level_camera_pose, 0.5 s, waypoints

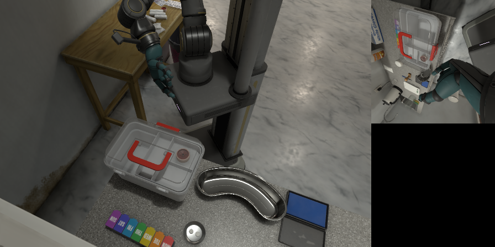R -42 449 452, 58 -2 -81, 1 100 -1, 38, tips 13 5 105, 13 74 105, 5 37 62. Camera 699, -1 80 59, 100 1 0
R489612363558498419501600499038t500500500i500500500m500500500

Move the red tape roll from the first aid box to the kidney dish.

R484617363524496403498600495038m500500501
